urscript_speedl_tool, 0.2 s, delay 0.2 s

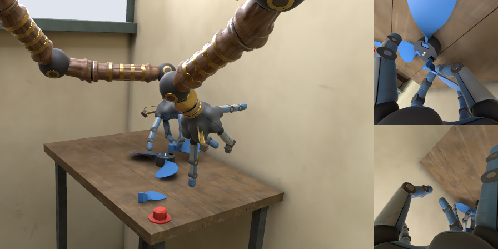R 131 386 1178, 53 70 48, -69 1 73, 30, tips 0 -25 179, 145 0 159, 0 25 179, -145 0 159. L -2 483 1455, 22 87 -44, -49 49 72, 3, tips 0 11 176, 115 0 177, 0 -11 177, -114 0 178. Base. Camera 550, 2 27 96, 100 -7 0

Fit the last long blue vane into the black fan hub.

speedl(in_tool([0.000, 0.000, 0.000, 0.00, 0.00, 0.00]), a=5) # right
rq_move(171) # right
set_thumb([0.000, -0.126, 0.031]) # right
set_index([-0.051, 0.000, 0.037]) # right
set_middle([0.000, 0.130, 0.033]) # right
set_ring([0.055, 0.000, 0.039]) # right
speedl(in_tool([0.001, -0.001, 0.002, 0.00, 0.00, 0.00]), a=5) # left
rq_move(254) # left
set_thumb([0.000, 0.000, 0.000]) # left
set_index([0.000, 0.000, 0.000]) # left
set_middle([0.000, 0.000, 0.000]) # left
set_ring([0.000, 0.000, 0.000]) # left
set_base([0.000, 0.000, 0.00])
